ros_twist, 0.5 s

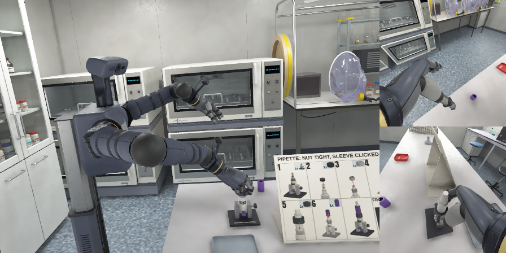R 568 -244 1031, 28 37 -89, 79 -62 -1, 33, tips 15 23 124, 24 71 125, 6 71 125, -10 43 56, -22 42 51. L 544 71 1244, 50 -23 -84, -42 -91 0, 96, tips 15 12 123, 21 -106 124, 4 -106 125, -13 -107 122, -28 -104 102. Base. Camera 326 -1211 1554, 6 97 -25, 99 -9 -8

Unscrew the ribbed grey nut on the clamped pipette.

right_twist: {linear: {x: 0.000, y: -0.002, z: -0.001}, angular: {x: 0.00, y: -0.01, z: 0.97}}
right_gripper: {position: 0.018}
right_thumb: {thumb_x: -0.001, thumb_y: -0.004, thumb_z: 0.002}
right_index: {index_x: 0.000, index_y: -0.001, index_z: -0.002}
right_middle: {middle_x: 0.000, middle_y: 0.000, middle_z: 0.000}
right_ring: {ring_x: 0.000, ring_y: 0.000, ring_z: 0.000}
right_little: {little_x: 0.000, little_y: 0.000, little_z: 0.000}
left_twist: {linear: {x: 0.000, y: -0.001, z: 0.000}, angular: {x: 0.00, y: 0.00, z: 0.00}}
left_gripper: {position: 0.096}
left_thumb: {thumb_x: 0.000, thumb_y: 0.000, thumb_z: 0.000}
left_index: {index_x: 0.000, index_y: 0.000, index_z: 0.000}
left_middle: {middle_x: 0.000, middle_y: 0.000, middle_z: 0.000}
left_ring: {ring_x: 0.000, ring_y: 0.000, ring_z: 0.000}
left_little: {little_x: 0.000, little_y: 0.000, little_z: 0.000}
cmd_vel: {linear: {x: 0.000, y: 0.000}, angular: {z: 0.000}}
